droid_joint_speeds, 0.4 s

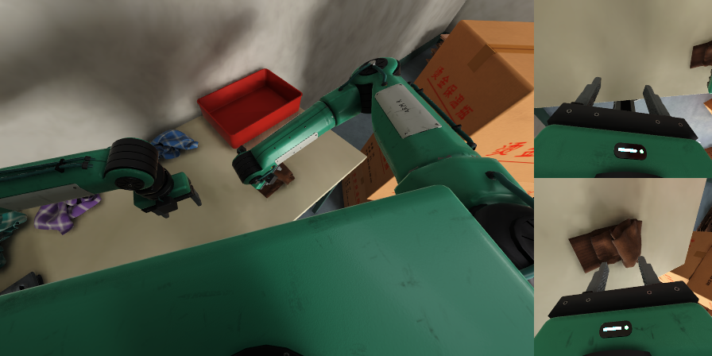R joints 83 20 -117 117 -121 98 72, 455 -126 89, 29 -45 -85, 45 -72 53, 55. L joints 76 49 -86 141 79 -93 101, 350 168 209, -1 0 -100, 15 -99 0, 79. Torso joints 710. Base. Head -14 60. Camera 120 -15 684, 48 -12 -87, -25 -97 0

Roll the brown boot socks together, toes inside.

[0.04, 0.53, 0.25, 0.07, 0.28, -0.57, -0.54, 0.40, 0.00, 0.00, 0.00, 0.00, 0.00, 0.00, 0.00, 0.28, 0.000, 0.000, 0.000, 0.000, 0.00, 0.00]
